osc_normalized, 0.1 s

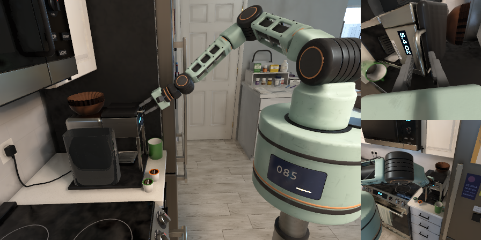R 196 -655 303, 62 -61 -50, 36 -35 86, 30. Camera 736 115 626, -67 -64 -38, -69 72 -2

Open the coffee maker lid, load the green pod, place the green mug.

[0.000, 0.000, 0.000, 0.000, 0.000, 0.000, 1.00]
